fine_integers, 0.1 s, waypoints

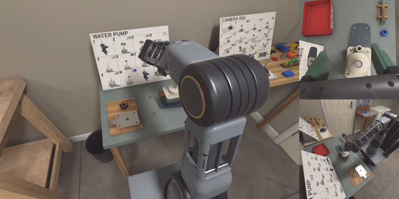R 492 -105 191, 17 -72 -67, -97 -23 1, 84. Base. Head -14 49. Camera 15 147 590, 64 -16 -75, -25 -97 0
49193,-10531,19136,19551,-15330,8580,8360,0,0,0,-2493,8484

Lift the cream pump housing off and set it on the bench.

47315,-7761,14233,17593,-14808,9767,8360,-2,0,0,-2442,8466
